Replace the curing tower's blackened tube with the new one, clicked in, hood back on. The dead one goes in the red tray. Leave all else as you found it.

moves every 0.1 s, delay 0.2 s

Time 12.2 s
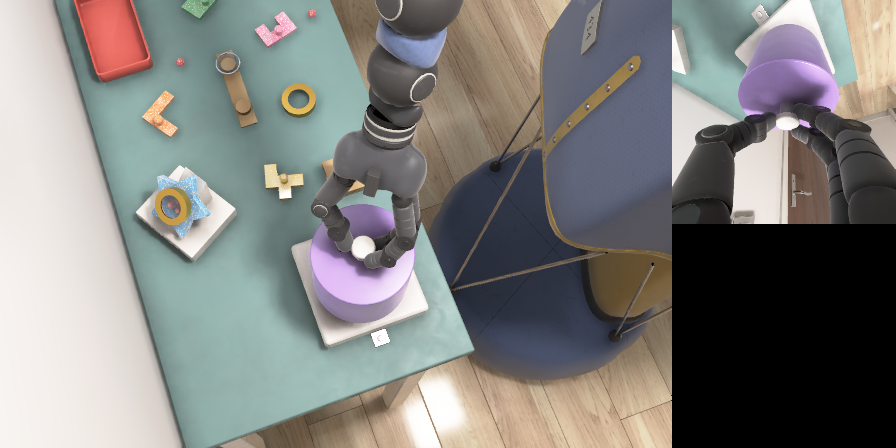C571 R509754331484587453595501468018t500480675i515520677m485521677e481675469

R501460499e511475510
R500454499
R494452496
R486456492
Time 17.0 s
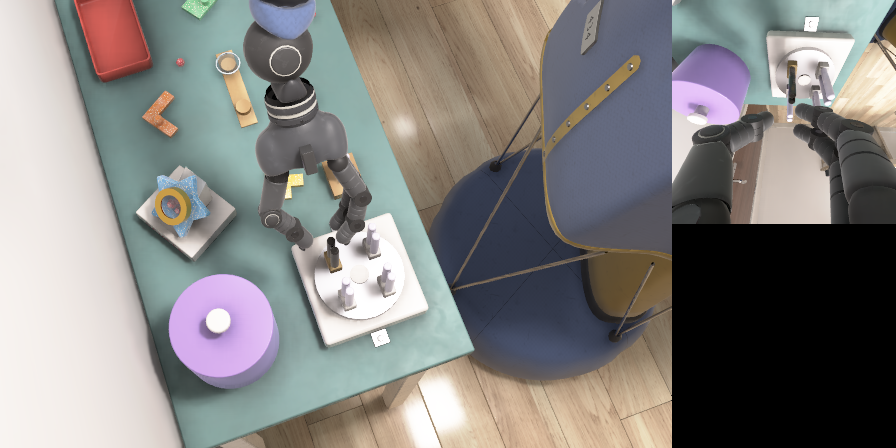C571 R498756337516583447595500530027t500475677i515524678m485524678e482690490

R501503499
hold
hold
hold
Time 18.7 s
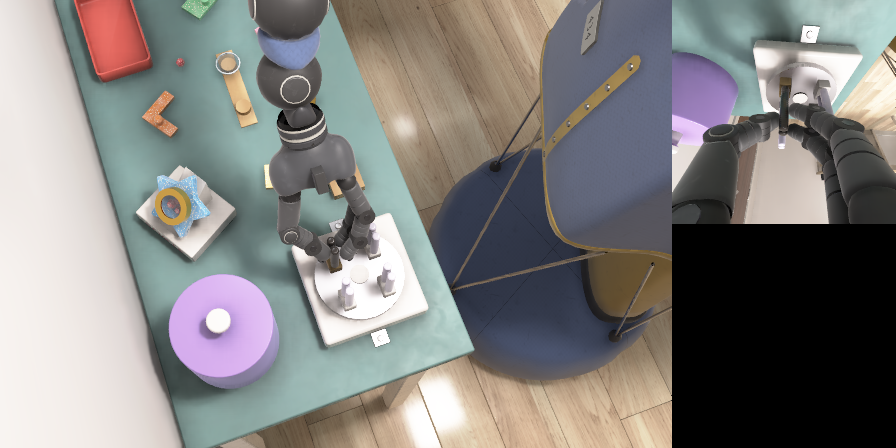C571 R500770335518583447595500532007t500485677i515515678m485515678e480701489

Rt500516493i500489495m500490495
Rt500524488i500483492m500484492
Rt500519491i500486494m500487495
Rt500521490i500484493m500485494
R501496499t500523489i500482492m500483493e501496503
R501494499t500525487i500480491m500482492
R501490499
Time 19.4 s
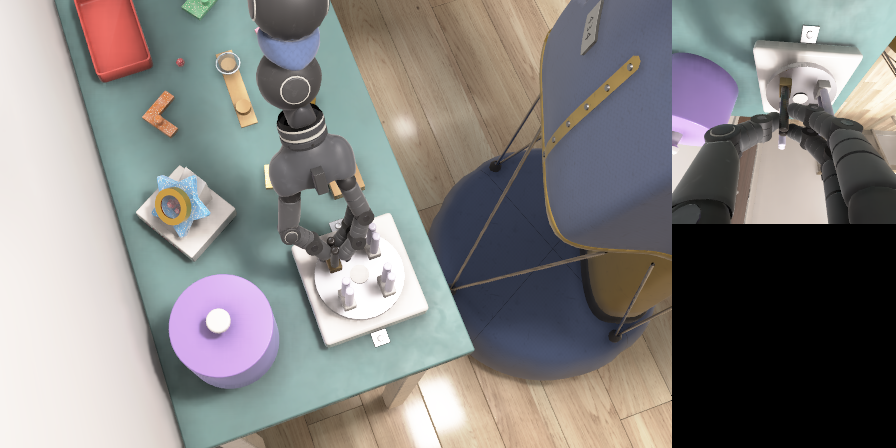C571 R500771335518583447595500532003t500487676i515513678m485512678e480701489

R501490500t500522488i500482492m500483492
R500487499t500517492i500486494m500487494
R500484500
R496482505
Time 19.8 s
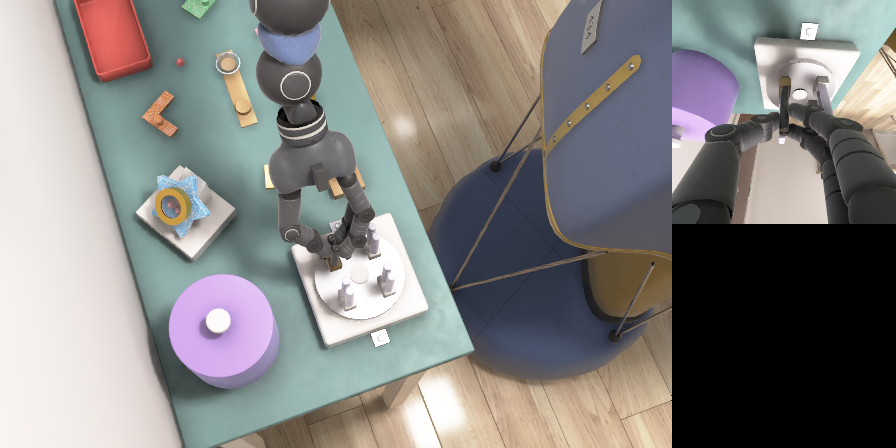C571 R500768336518583447595500532003t500487676i515513678m485512678e481698489

R489482512
R480486521503499503500
R473493528506498506500
R468499533509497509500t500519491i500485494m500486494
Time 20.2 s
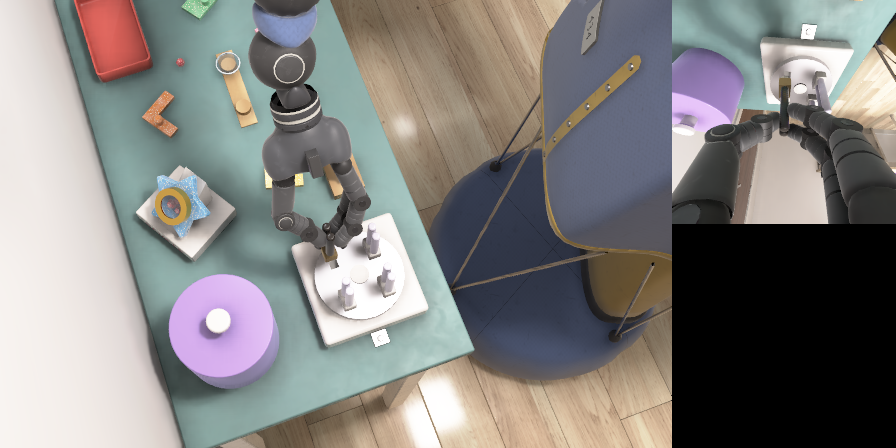C571 R498761338518583447595500532003t500487676i515513678m485513678e482694493

R465503535511496510500t500521490i500483493m500484493e510472508
R464504537512496510500t500523488i500481492m500482492e511470506
R464505537512496510500t500524487i500480491m500481491e510473504
R464505537512496511500e509475501
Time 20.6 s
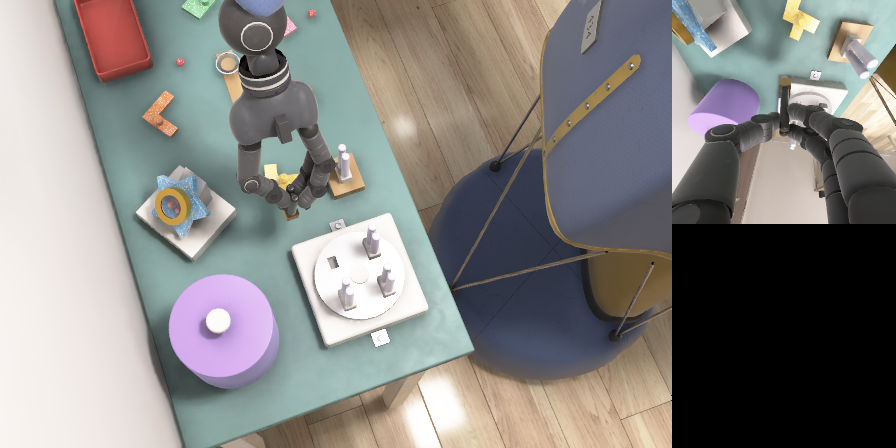C571 R484760353510590457593507537003t500487676i515513678m485513678e487684498

R464505537513496511500
R465505536514495511500
R465505536514495510500e509469491
R466505535514495510500e516451485
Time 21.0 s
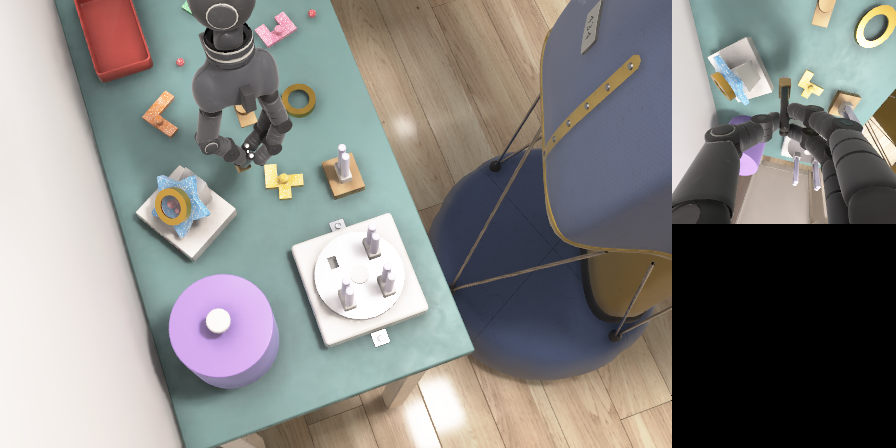C571 R469762370500596473589512544003t500487676i515513678m485513677e491674499

R465505536515495511500e518448481
R465505536515495510500e515456478
R464506537515495509500e512464475
R463506538515495509500e507475478
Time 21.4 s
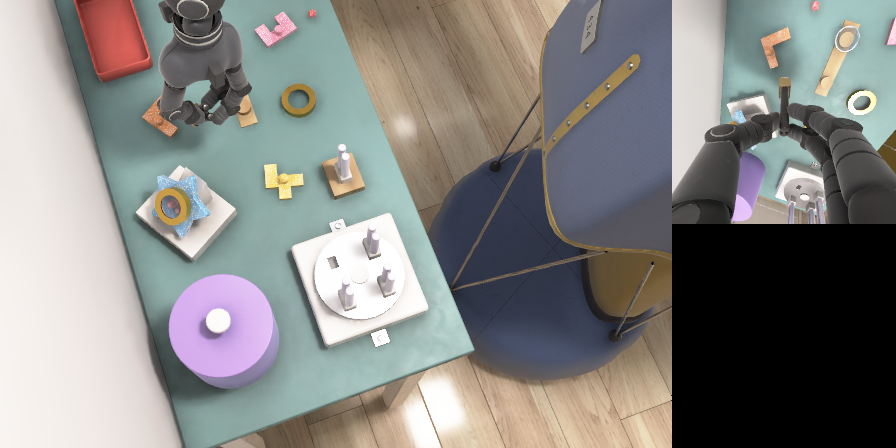C571 R456765385490599490584514552003t500487676i515513678m485513677e496656494

R463506538515495509500e502487481
R464505538515496508500
R464506537515496508500
R468506533516495508500
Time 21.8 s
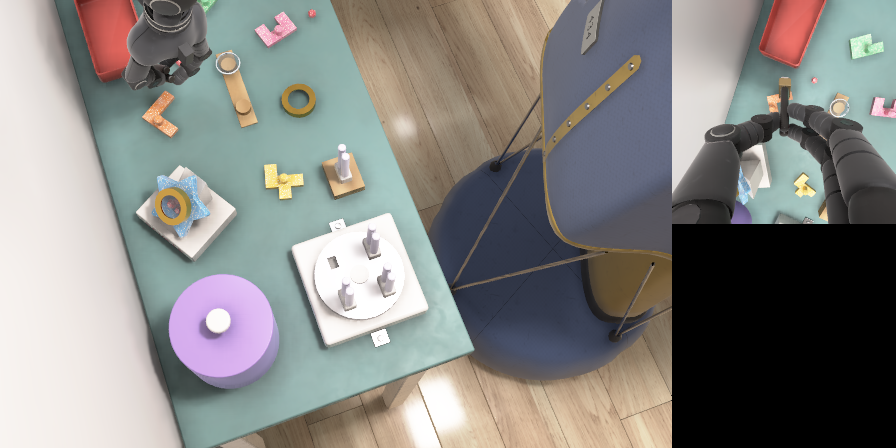C571 R438768404477597512577511562003t500487676i515513678m485513677e500645486

R472507528516495507500
R475508524512497506500
R477510523507499504500
R483512519504499502500e494509499
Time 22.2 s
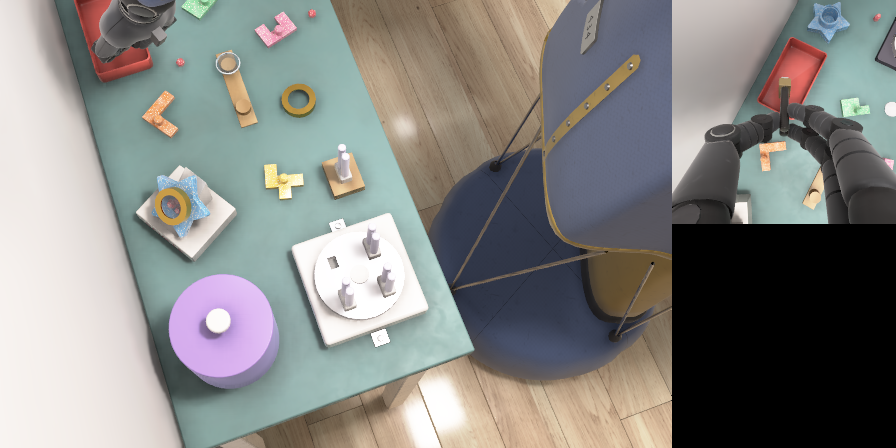C571 R424770420467590530572503569003t500487676i515513678m485513677e498644478

R489511512t500522489i500481491m500482492
R495508505502499501500
R499505501
R501502499501500501500t500517493i500485494m500486495
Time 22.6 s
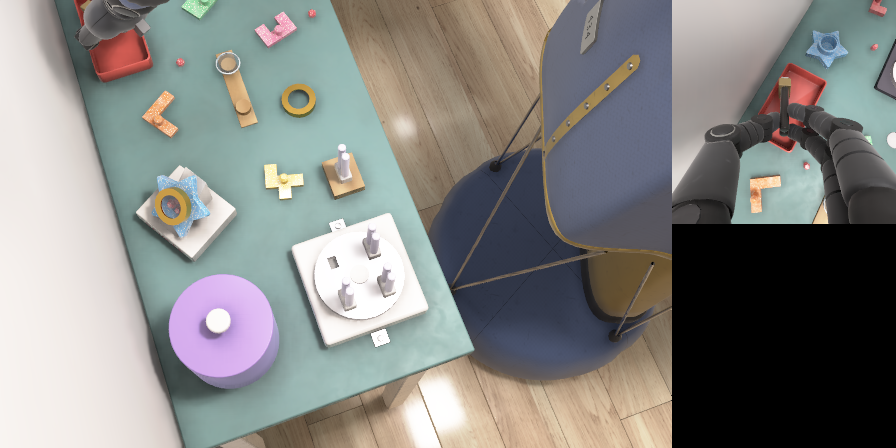C571 R416775428464586535571501570003t500487676i515513678m485513677e496647477

Ri500486494m500487495
hold
Rt500517492
hold
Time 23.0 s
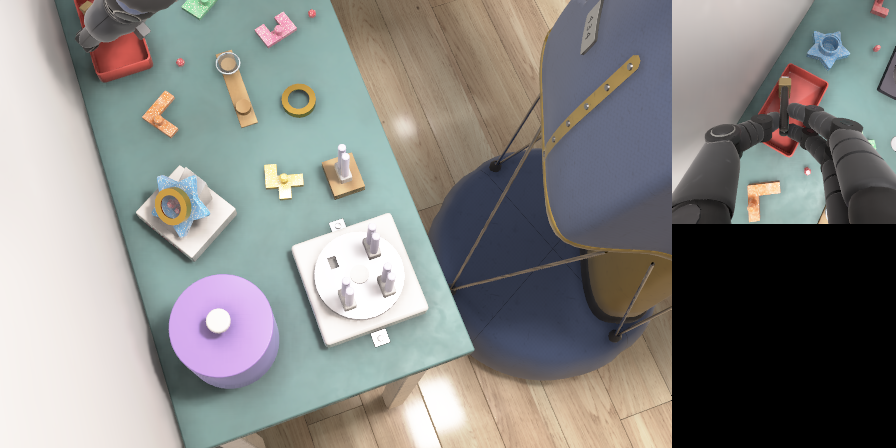C571 R416777429464586536571500571003t500487676i515513678m485513678e495648477

hold
R501498499
R501497500
hold
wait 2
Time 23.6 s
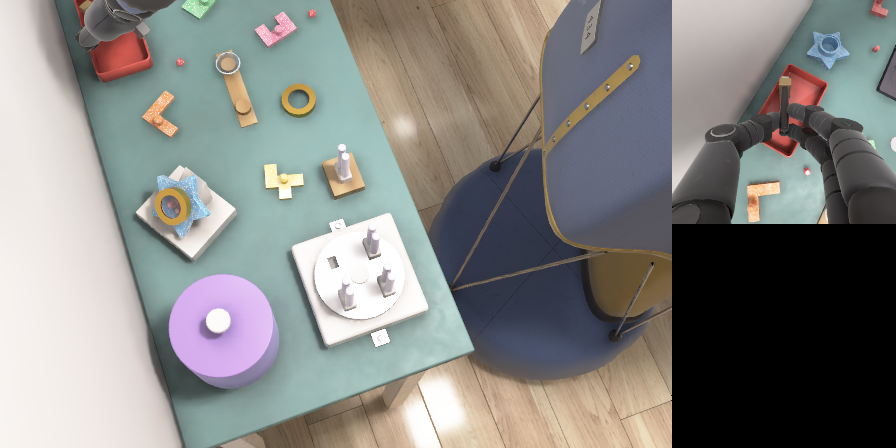C571 R416777429463586536571500571003t500487677i515513678m485513678e495648477

R501504502
R501510505499500499500
R501515507498500498500
R501517506
R502515503
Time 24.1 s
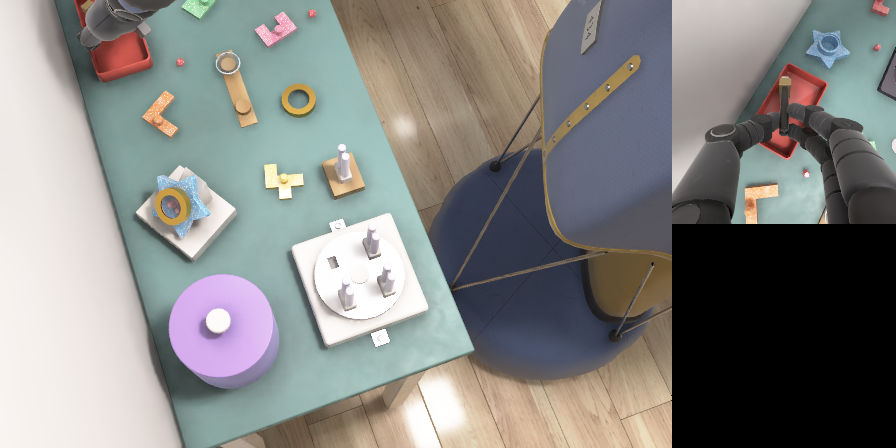C571 R416779430464586536571500571003t500487677i515513678m485513678e495649478

R501511500500500500500t500513495i500489496m500490496
R501506499t500504499i500496499m500496499
R501503499t500499500i500501500m500501500
Rt500498500i500502500m500502500
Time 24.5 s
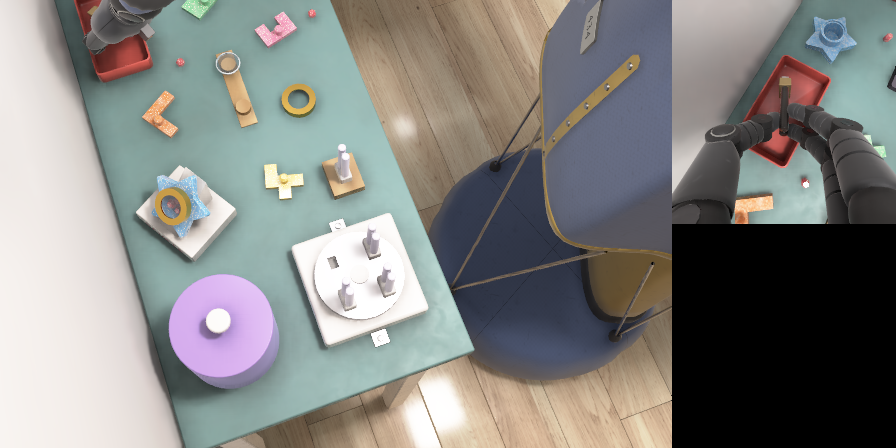C571 R416786432465587535571500571004t500487677i515513678m485513678e493654481

Rt500497499i500503500m500503499
Rt500496499i500504499m500503499
Rt500495500i500504500m500504500
Rt500497500i500502500m500502500
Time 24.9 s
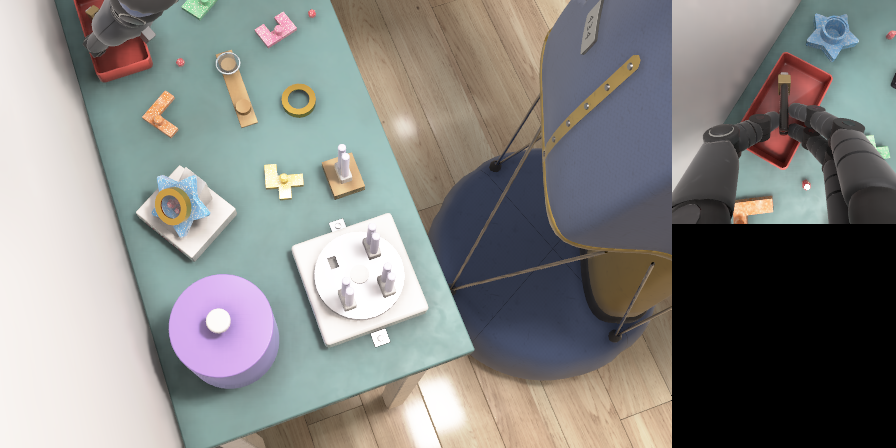C571 R416787432465587535571500571009t500484677i515515678m485516678e493654481

hold
R501497500
R501490500
R502480498
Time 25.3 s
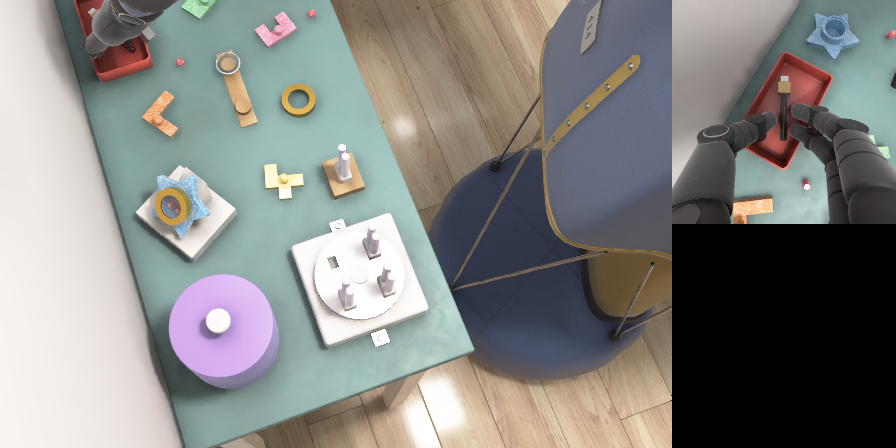C571 R416787432465587535571500571016t500480676i515518678m485518678e493654481

R507472495e509484499
R514470491499500500500t500495500i500505500m500505500
R525475484496501498500i500506500m500506500
R533483480491503496500
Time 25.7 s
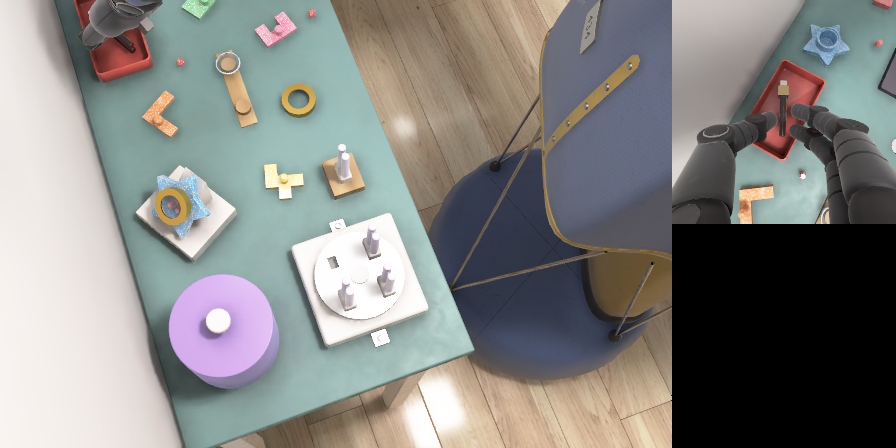C571 R418778431465587534571500571016t500480676i515519678m485519678e495650481

R538489477487504494500
R541492475485505493500e509502529
R543493473484506492500
R543493473484506492500
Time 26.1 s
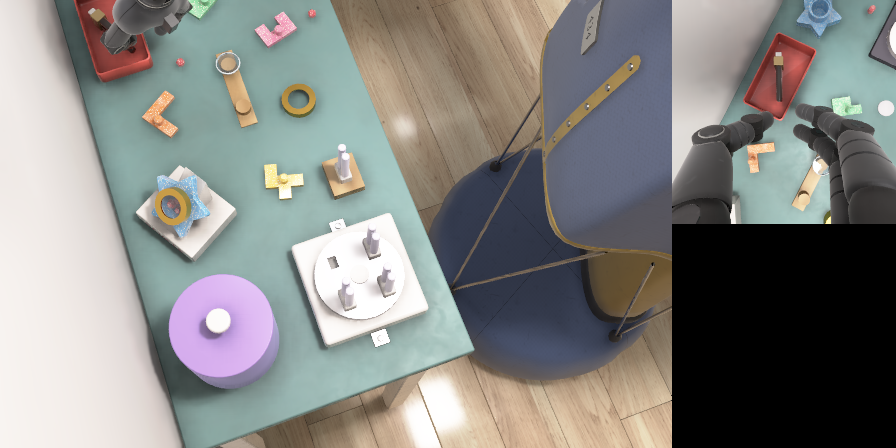C571 R432772422471593523574507567027t500475676i515524678m485524678e501646488

R543494474484505491500
R541495476484505491500e507515533
R540495476484506490500
R540495476485506489500
